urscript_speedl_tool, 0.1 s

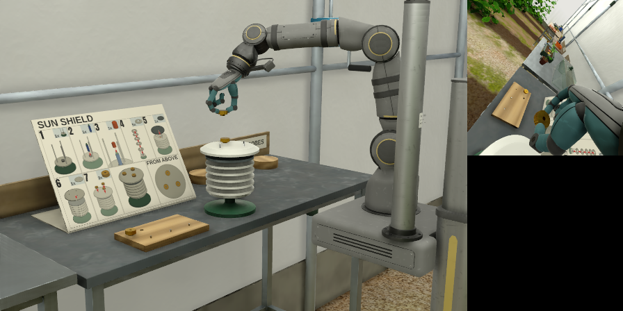R -30 235 1515, -3 100 -2, -85 -3 -52, 11, tips 14 22 90, 14 55 92, 6 37 53. Base. Camera 1355, 0 22 98, 100 0 0

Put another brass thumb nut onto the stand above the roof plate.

speedl(in_tool([-0.065, -0.037, 0.041, 0.05, 0.01, -0.61]), a=5)
rq_move(255)
set_thumb([0.000, 0.000, 0.000])
set_index([0.000, 0.000, 0.000])
set_middle([0.000, 0.000, 0.000])
set_base([0.000, 0.000, 0.00])
